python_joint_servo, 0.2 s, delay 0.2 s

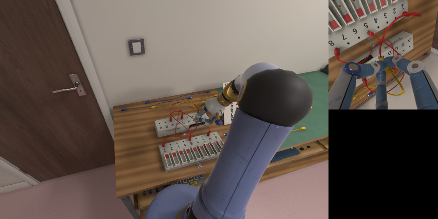R joints 45 16 6 109 30 64 -94, 438 -159 982, 24 42 -88, 71 54 45, 2, tips 0 -3 141, 10 3 144, -12 2 145. Torso joints 480. Base. Head -15 44. Camera 19 129 1509, 70 -19 -69, -26 -97 0
arm.servo_j([0.783, 0.271, 0.105, 1.902, 0.527, 1.114, -1.641])
arm.gripper.move(0.002)
arm.move_thumb(0.000, -0.003, 0.141)
arm.move_index(0.010, 0.003, 0.144)
arm.move_middle(-0.012, 0.002, 0.145)
torso.move(0.480)
base.move(0.000, 0.000, 0.000)
head.move(-0.264, 0.766)

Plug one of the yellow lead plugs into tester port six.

arm.servo_j([0.914, 0.466, 0.143, 1.979, 0.662, 1.004, -2.139])
arm.gripper.move(0.014)
arm.move_thumb(0.000, 0.009, 0.133)
arm.move_index(-0.015, -0.008, 0.125)
arm.move_middle(0.016, -0.009, 0.125)
